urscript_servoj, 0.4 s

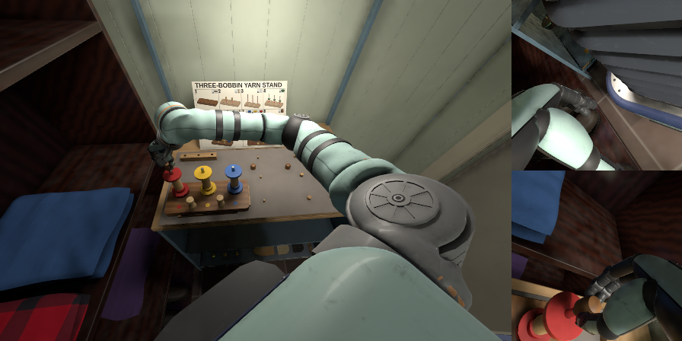R joints 66 39 -54 99 75 -85 64, 526 -43 1019, 0 -1 -100, 87 50 0, 17, tips 13 25 104, 20 54 105, 6 55 105. L joints -16 14 -31 41 -37 4 38, 39 247 466, -25 13 -96, -85 44 28, 81, tips 13 10 103, 18 -89 104, 3 -90 105. Torso joints 312. Base. Head -36 48. Camera 86 -45 1437, 50 -39 -77, -58 -81 4
servoj([1.1466, 0.6731, -0.9488, 1.7317, 1.3033, -1.4786, 1.1118]) # right
rq_move(202) # right
set_thumb([0.013, 0.025, 0.104]) # right
set_index([0.020, 0.054, 0.105]) # right
set_middle([0.006, 0.055, 0.105]) # right
servoj([-0.2767, 0.2408, -0.5378, 0.7207, -0.6506, 0.0662, 0.6559]) # left
rq_move(0) # left
set_thumb([0.013, 0.010, 0.103]) # left
set_index([0.018, -0.089, 0.104]) # left
set_middle([0.003, -0.090, 0.105]) # left
set_torso([0.312])
set_base([0.000, 0.000, 0.0000])
set_head([-0.6205, 0.8365])

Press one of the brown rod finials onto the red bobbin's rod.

servoj([1.1286, 0.6655, -0.9573, 1.7297, 1.2759, -1.4616, 1.1089]) # right
rq_move(249) # right
set_thumb([0.013, 0.040, 0.099]) # right
set_index([0.019, 0.048, 0.103]) # right
set_middle([0.005, 0.046, 0.101]) # right
set_base([0.000, 0.000, 0.0001])
